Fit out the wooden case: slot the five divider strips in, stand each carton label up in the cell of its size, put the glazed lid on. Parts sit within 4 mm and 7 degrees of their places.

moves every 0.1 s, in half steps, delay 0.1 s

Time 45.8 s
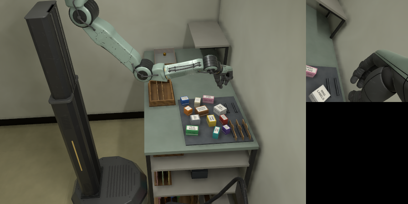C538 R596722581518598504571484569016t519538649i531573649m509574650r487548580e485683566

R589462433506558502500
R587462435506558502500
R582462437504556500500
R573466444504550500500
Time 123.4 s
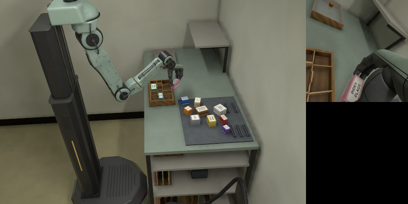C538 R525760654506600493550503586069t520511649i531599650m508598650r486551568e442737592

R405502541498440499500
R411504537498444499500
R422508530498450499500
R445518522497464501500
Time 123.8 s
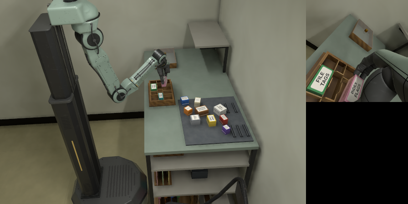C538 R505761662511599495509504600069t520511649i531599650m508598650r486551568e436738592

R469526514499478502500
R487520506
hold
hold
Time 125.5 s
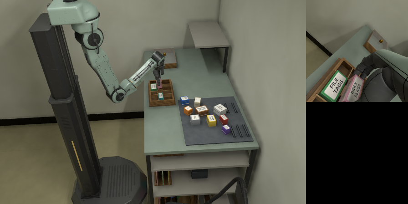C538 R498767665509599496492505600069t520511649i531599650m508598650r486551568e435739591

R512526496507500515500
R505526498502500505500
R498516499
hold
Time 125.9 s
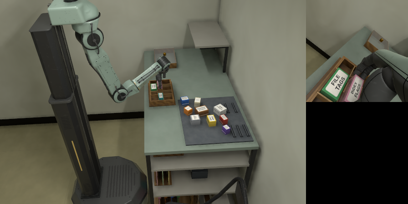C538 R500772665499600500492500600069t520511649i531599650m508598650r486551568e437738592

hold
hold
R500502500t500506500i500498500m500497500
Rt500502500i500499500m500499500
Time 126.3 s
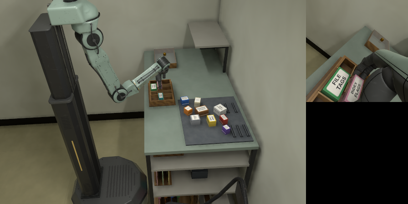C538 R500773665499600499492500600069t520511649i531599650m508598650r486551568e437738591

R500502500t500499500i500501500m500501500
hold
Rt500499500i500501500m500501500
R501496498500502500500t500499500i500501500m500501500
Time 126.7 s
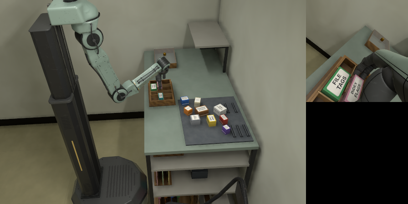C538 R500773665499600499492500600072t519509649i531600650m508599650r486551568e437738591

R508480490500506500500t500497500i500503500m500503500
R520466480500512500500t500493500i500508500m500508500r500499503
R547472456500526500500t500491500i500511500m500511500r500498507
R570488433500538500500m500510500r500497508
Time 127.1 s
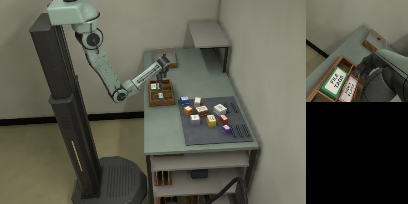C538 R503768661499600500499500600082t519504649i531605650m508605650r486551569e438738590

R582498420500546500500t500497500m500505500r500498508
R585498417500548500500
R585498417498548499500r500500503
R585498417499548497500
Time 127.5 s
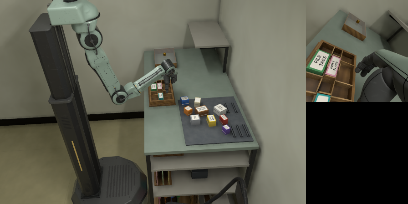C538 R518767646498600501529500596093t519499649i531611650m508612650r486548578e439738587

R585500417499548497500
R585500417498550499500
R587498417498550499500r500500501
R588498416497548497500
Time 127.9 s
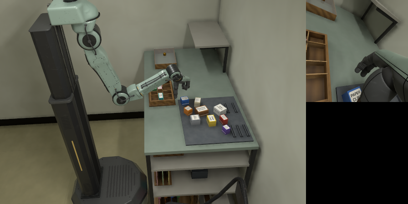C538 R539767625498600501566500575093t519500649i531612650m508612650r486548579e445737583

R587498417497548497500
R584498419499548497500
R578502425499544497500
R568510434498538499500
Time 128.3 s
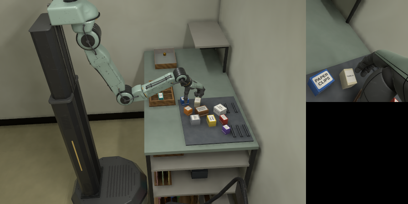C538 R558767606499600501588500547093t519500649i531612650m508612650r486548580e453734581

R547522456496526499500
R525530479497514497500
R509520493499506497500
hold
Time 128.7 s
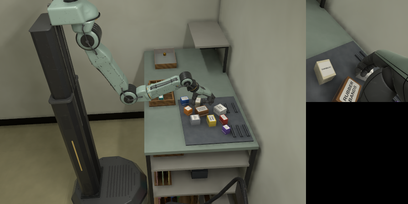C538 R566772598499600501595500531093t519500649i531612650m508612650r486548580e455733580

hold
hold
hold
R500516500t500502500i500498500m500497500
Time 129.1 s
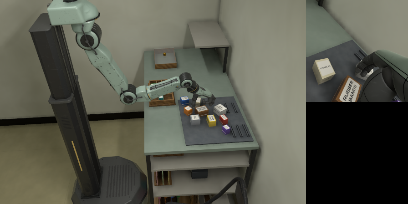C538 R566772598500600500595500531093t519500649i531612650m508612650r486548580e455733580

R500528500t500504500i500497500m500495500
R500532500i500497500
R502526501t500503500i500497500m500495500
R500516500t500503500i500497500m500495500
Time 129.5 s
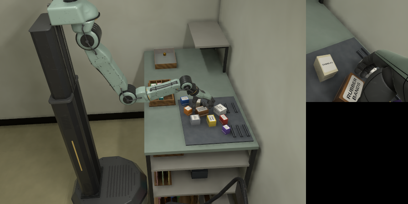C538 R566778598500600500595500531085t520503649i531608650m508607650r486548580e454734580

Rt500503500i500497500m500495500
Rt500503500i500496500m500495500
Rt500503500m500495500
Rt500503500i500496500m500495500
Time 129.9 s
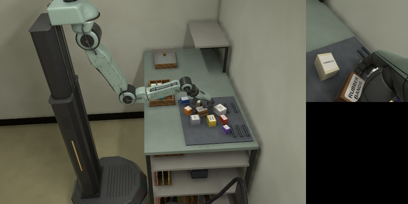C538 R566779598500600500595500531077t520507649i531604650m508601650r486548580e454734580

Rt500503500i500496500m500495500
Rt500503500i500496500m500495500
Rt500499500i500496500m500500499
Ri500496500
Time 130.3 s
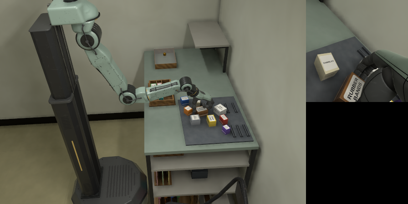C538 R566779598500600500595500531071t520508649i531600650m508597650r486548580e454734580

R500496500i500496500
R500476500i500495500
R500452500t500503500i500499500m500499501r500500499
R499434502t500507500i500498499m500497500r500500497
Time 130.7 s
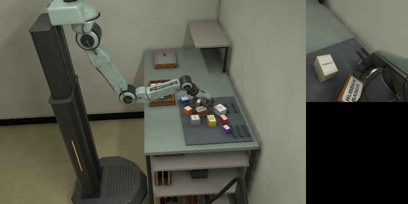C538 R566773598500600500595500531070t520507649i531595650m508598649r486548580e455733580

R495430509500496500500t500509500i500498500m500495500r500500496
R475442533500482500500t500500499i500498500m500499500r500500501
R449462562499466502500t500500499i500496500m500497500
R433482581499454502500t500503500i500495500m500495500
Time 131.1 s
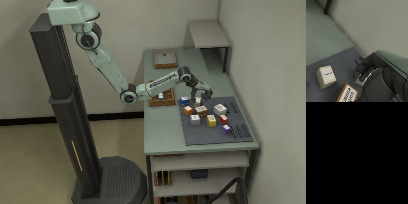C538 R561761605501600500590499544063t520512648i531593650m508595650r486548579e455733581

R428494588500450500500t500506500i500495500m500495500
R426500589501450503500t500506500i500495500m500495500
R426504589501450503500t500505500i500495500m500495500
R428504588501450503500t500505500i500495500m500495500
